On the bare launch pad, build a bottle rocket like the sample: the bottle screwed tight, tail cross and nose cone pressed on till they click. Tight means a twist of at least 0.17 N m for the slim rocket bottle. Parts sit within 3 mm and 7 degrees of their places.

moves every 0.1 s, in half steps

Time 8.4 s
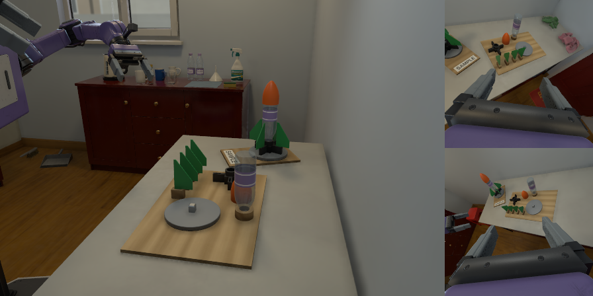C521 R409511420569564534522527406094e333538361 L432546523547561436424490435094e347515618

hold
B505500502
B516500506
B532500512
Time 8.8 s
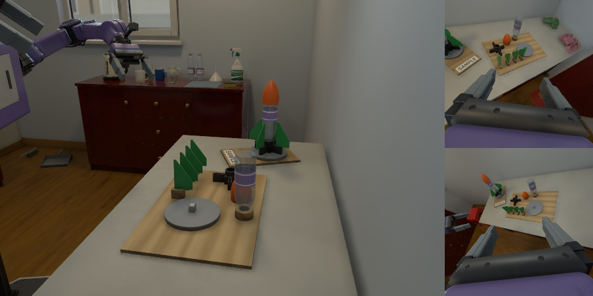C521 R412510421569563535523526406094e336538362 L434545524548560436425491435094e349515619

B547501518
B557501522
B561501523
R503500503 B559501520
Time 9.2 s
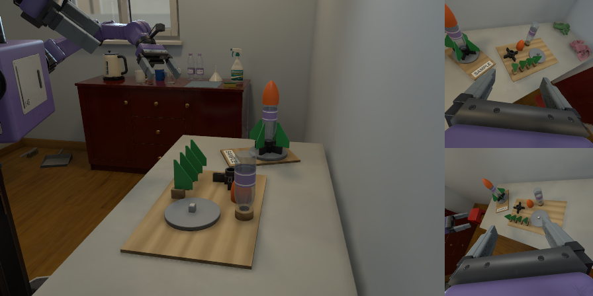C521 R441511431566564538528527408094e363538366 L456547535551561439429490431094e363515623

B550501519
B537501514
B520500507
hold
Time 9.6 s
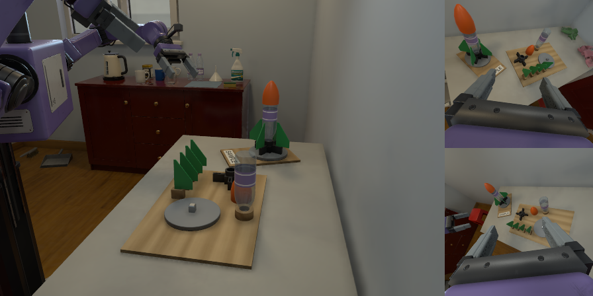C521 R456511437565564541531526409094e385538370 L468547542553561441431490428094e373515627

hold
hold
hold
hold
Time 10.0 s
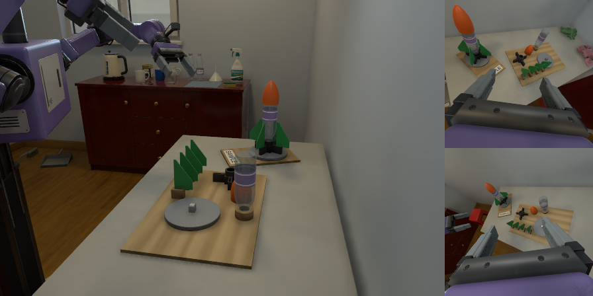C521 R454510436565564541531526409094e384538370 L467546541553561441431490428094e373515627

hold
hold
hold
R501504504
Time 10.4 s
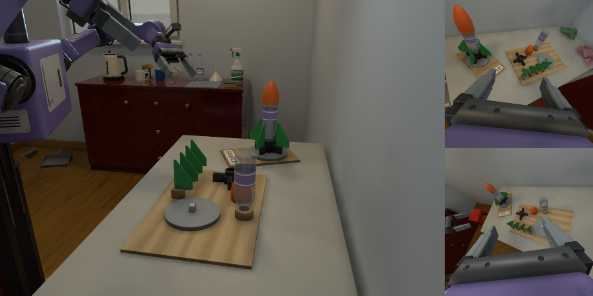C521 R454510436565564541531526409094e384538370 L467546541553561441431490428094e373515627

R510512508498502502497
R522526518497504505500
R533538528495506507496
R543556540494508509500
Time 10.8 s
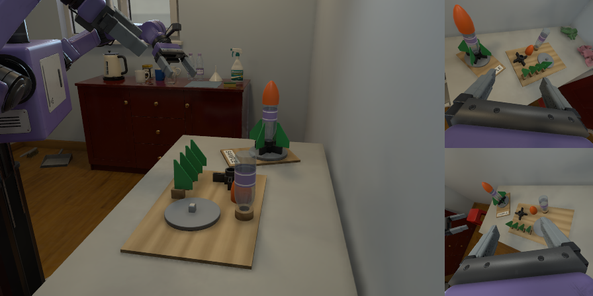C521 R458515439564566538528526408087e385537370 L467546541553561441431490428094e373515627

R556570550490508512496
R566582560489510515500
R573590566489512517496
R576596568489514517500
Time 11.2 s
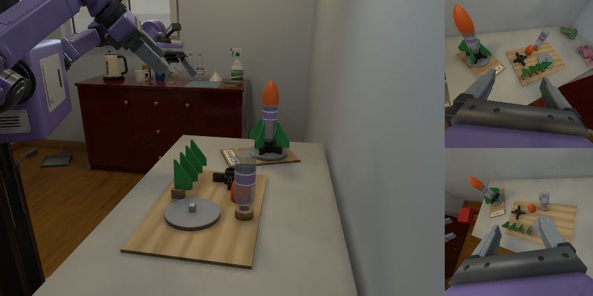C521 R468527448560574531521522405079e391530372 L467546541553561441431490428094e373515627

R578596569489514517495
R576598570489514515500
R578596569487514515496
R578598569486514513500
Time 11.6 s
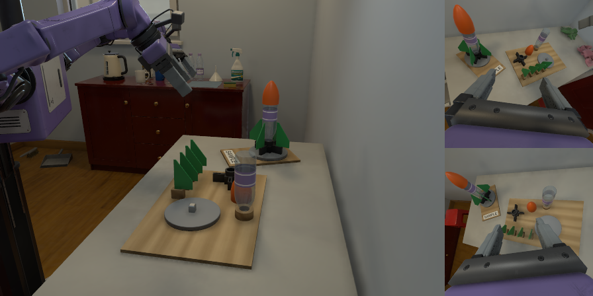C521 R480543459555581521512517402070e403520378 L467546541553561441431490428094e373515627

R578596569486516513496
R576596570486516513500e594460586
R576596568486516513496e594472595
R576598568488514513500e591486601
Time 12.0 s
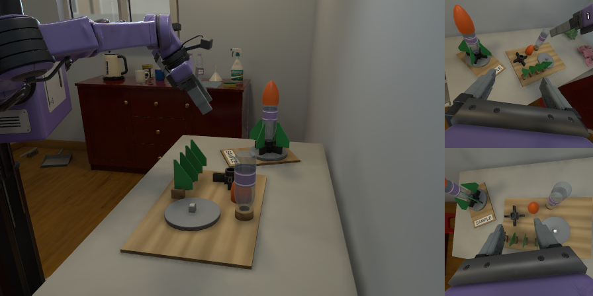C521 R492558470550586510502510401062e418512391 L467546541553561441431490428094e373515627

R573598566488514511497e586496604
R568602561490514510500
R561606555490512508500
R550614544491510508500
